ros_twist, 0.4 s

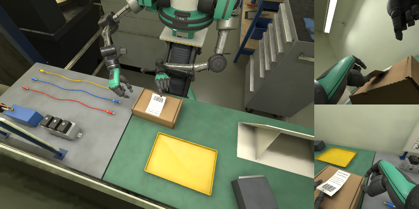R 547 -131 148, -1 57 -82, 100 2 0, 13, tips 15 28 125, 15 67 125, 6 44 75, -10 40 66, -21 39 60. L 476 12 102, 79 37 -50, -45 -20 -87, 6, tips 15 -44 124, 13 -85 125, 7 -45 62, -10 -43 56, -22 -42 51. Base. Camera 946 191 783, -50 -22 -84, -35 94 -3

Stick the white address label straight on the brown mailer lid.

right_twist: {linear: {x: 0.000, y: 0.000, z: 0.000}, angular: {x: 0.00, y: 0.00, z: 0.00}}
right_gripper: {position: 0.013}
right_thumb: {thumb_x: 0.000, thumb_y: 0.000, thumb_z: 0.000}
right_index: {index_x: 0.000, index_y: 0.000, index_z: 0.000}
right_middle: {middle_x: 0.000, middle_y: 0.000, middle_z: 0.000}
right_ring: {ring_x: 0.000, ring_y: 0.000, ring_z: 0.000}
right_little: {little_x: 0.000, little_y: 0.000, little_z: 0.000}
left_twist: {linear: {x: -0.012, y: -0.002, z: -0.001}, angular: {x: 0.00, y: 0.00, z: 0.00}}
left_gripper: {position: 0.006}
left_thumb: {thumb_x: 0.000, thumb_y: 0.000, thumb_z: 0.000}
left_index: {index_x: 0.000, index_y: 0.000, index_z: 0.000}
left_middle: {middle_x: 0.000, middle_y: 0.000, middle_z: 0.000}
left_ring: {ring_x: 0.000, ring_y: 0.000, ring_z: 0.000}
left_little: {little_x: 0.000, little_y: 0.000, little_z: 0.000}
cmd_vel: {linear: {x: 0.000, y: 0.000}, angular: {z: 0.000}}
